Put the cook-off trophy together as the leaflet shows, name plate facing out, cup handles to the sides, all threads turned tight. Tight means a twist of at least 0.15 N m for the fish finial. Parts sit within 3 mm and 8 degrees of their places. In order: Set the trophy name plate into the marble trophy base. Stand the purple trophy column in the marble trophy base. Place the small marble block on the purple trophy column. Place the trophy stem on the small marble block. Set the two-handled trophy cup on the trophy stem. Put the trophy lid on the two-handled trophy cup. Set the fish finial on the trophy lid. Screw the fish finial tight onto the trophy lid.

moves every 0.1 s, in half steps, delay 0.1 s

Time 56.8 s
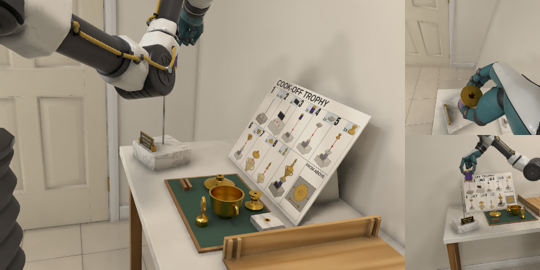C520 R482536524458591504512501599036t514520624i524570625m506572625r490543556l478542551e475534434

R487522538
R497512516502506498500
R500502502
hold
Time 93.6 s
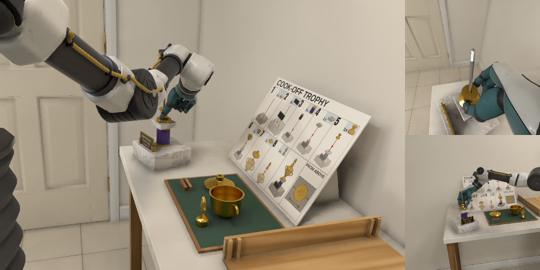C520 R479585533448585511520500598018t515525624i515571625m506545563r490542557l478541552e470545429

R497494497m500498508r500499503
Rm500500506r500501505l501498505
Rm500501505r500499505l501498503
Rr500499505l501499503
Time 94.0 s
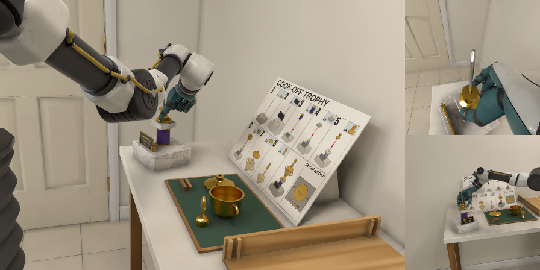C520 R479585533448585511520500598027t515517624i515577625m506543572r490541562l478540557e470546429

hold
R505482495l500500501
R518460492l500500501
R535446481498506498500
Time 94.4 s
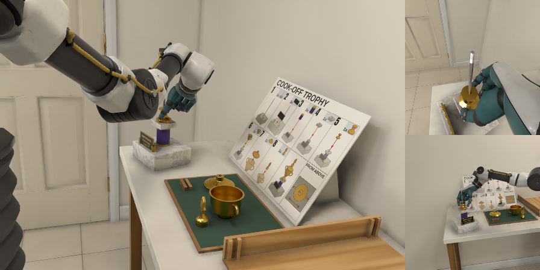C520 R480583532448585511520500598028t515517624i515576625m506544574r490540566l479539559e470545429

R543448464498516498500
R543466444497526495500
R538488429495532495500
R533502423495536495500
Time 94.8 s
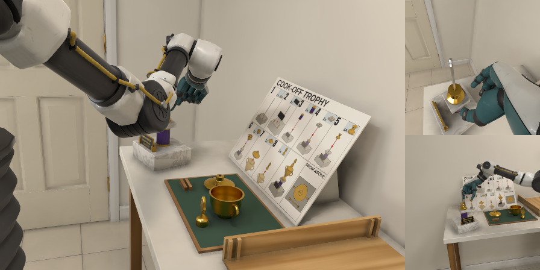C520 R489575525452586516532501595028t515517624i515576625m506544574r490540566l478539560e476550422

R532508421495538493500
R530508421495540493500
R530508421495540495500
R530508421495540495500
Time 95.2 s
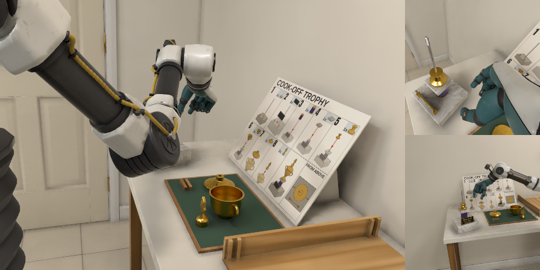C520 R496577510462589525557501582028t515517624i515576625m506544574r490540566l478539560e482560405

R530508421495538495500
R532508419493540494500
R530508419493540494500
R530510419493540494500
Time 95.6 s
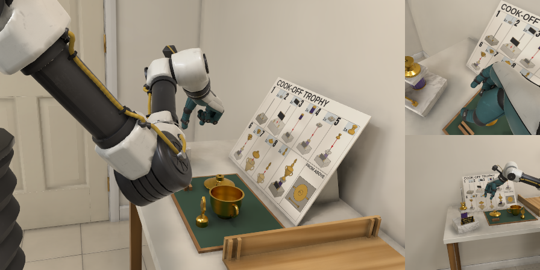C520 R503579494473591531577501564028t515517624i515576625m506544574r490540566l478539560e487563389

R530510421493540496500
R530510421493540496500
R530510421491540496500
R528510420490540498500
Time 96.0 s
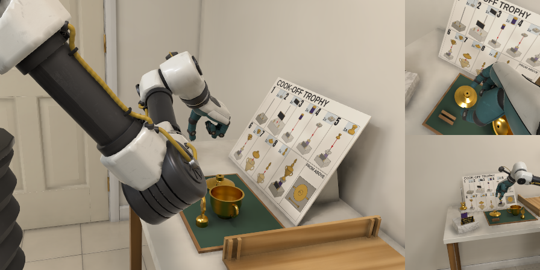C520 R510582478485593533592501540028t515517624i515576625m506544574r490540566l478539560e493562376

R528510420490540498500
R528512420492540498500
R527512424492540498500
R527512424490540498500
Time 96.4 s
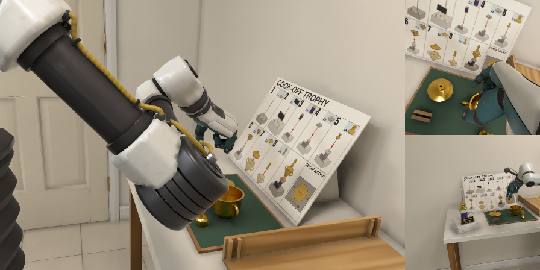C520 R516584462495595532599501514028t515517624i515576625m506544574r490540566l478539560e500557366

R524510428490540498500
R522508435492536498500
R517506451494528499500
R511504470494518501500
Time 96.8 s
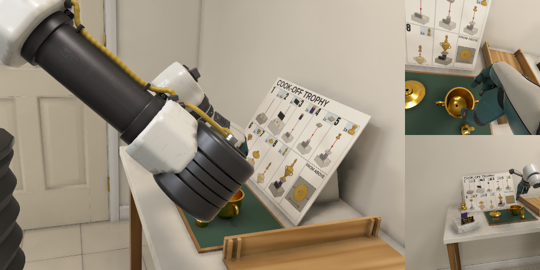C520 R522587448503596527599500488028t515517624i515576625m506544574r490540566l478539560e506549359

R503502486
R498498498498502500500
hold
hold
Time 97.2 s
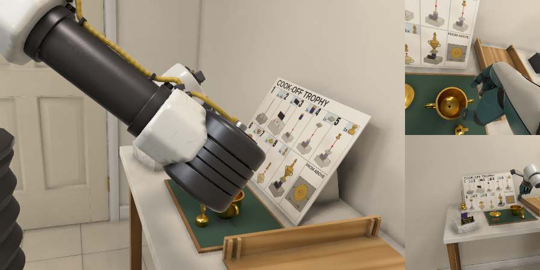C520 R523587445505597525598500482028t515517624i515576625m506544574r490540566l478539560e509545358

hold
hold
R497500503
R497500505
hold
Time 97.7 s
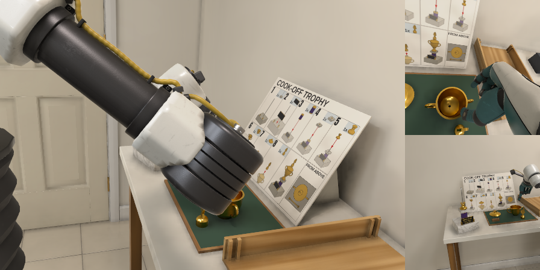C520 R523588445505597525598500482028t515517624i515576625m506544574r490540566l478539560e508546358

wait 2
R498498502
Rt500497501i501504501m500500504
Rt500488502i503514502m499505523
Rt500479501i505522501m498522542
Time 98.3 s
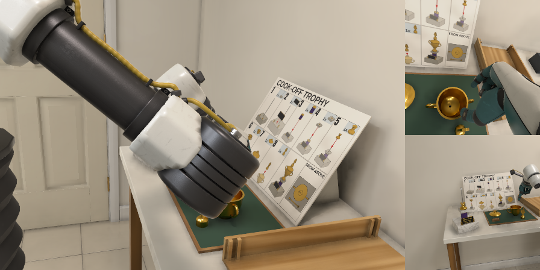C520 R523588446505597525598500482031t515515625i516579626m506543577r490540566l478539560e508547358

Rt500476498i506521499m497554545
Rt501482497i506516497m499552528
Rm503537509
Rt500496499m503519500
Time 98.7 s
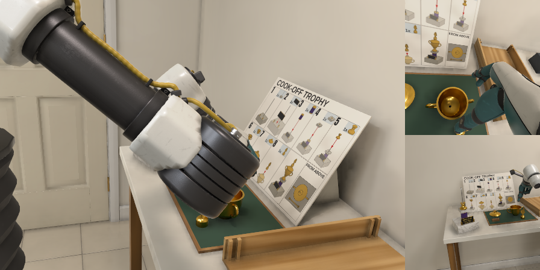C520 R523588446505597525598500482094t515490624i523604625m504594626r490540566l478539560e508547358

hold
R497500503
R500518508
R501536513502502500500
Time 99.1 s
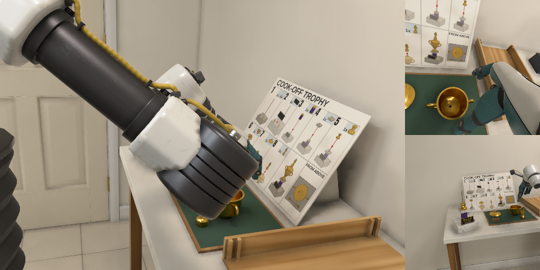C520 R523588446505597525598500482096t515488623i524606624m506606625r490540566l478539560e507547358

R502552517
R502558519
R500558516
R501552515
